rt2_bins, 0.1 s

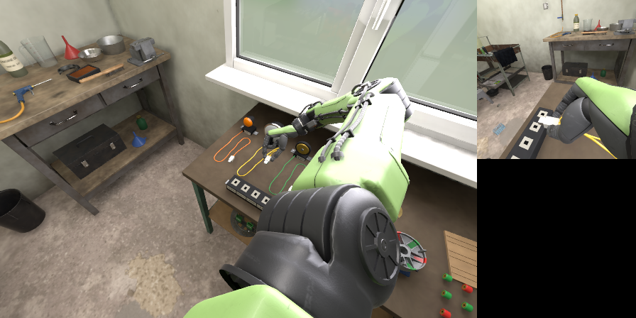R 293 -535 164, -5 63 -78, 100 8 0, 5, tips 16 32 124, 16 60 126, 7 45 63, -10 43 56. Base. Head -54 50. Camera 95 -63 742, 37 -52 -76, -81 -58 0

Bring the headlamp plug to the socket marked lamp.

0 128 129 127 124 123 134 255 128 130 126 128 126 126 128 128 128 128 128 128 128 128 128 128 128
